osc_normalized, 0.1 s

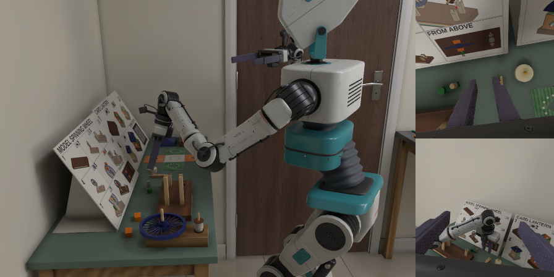R 361 -23 1191, 41 91 -7, 91 -42 -2, 128. L 575 311 826, 21 22 -95, 58 -81 -6, 29. Base. Camera -361 1276 1354, 54 -78 -31, -82 -57 -2

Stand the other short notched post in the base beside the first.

[0.000, 0.000, 0.000, 0.000, 0.000, 0.000, -1.00, 0.023, -0.022, -0.020, -0.114, 0.124, -0.001, 0.55, 0.000, 0.000, 0.000]
